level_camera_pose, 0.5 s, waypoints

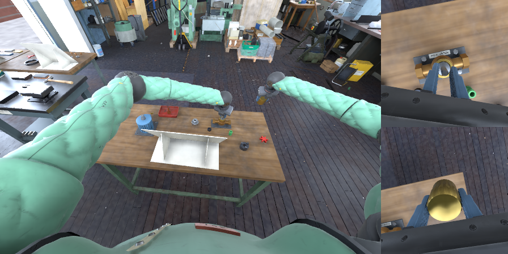R 502 611 779, 12 93 35, 99 -8 -11, 53. L 228 690 699, 18 94 29, 85 0 -52, 21. Head -3 49. Camera 1637, 0 76 65, 100 0 0
R626653445512593535599492489053 L557673425518594529585500448021 E500500

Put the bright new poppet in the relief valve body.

R626652445512593535599492489042 L557671425518594529585500448048
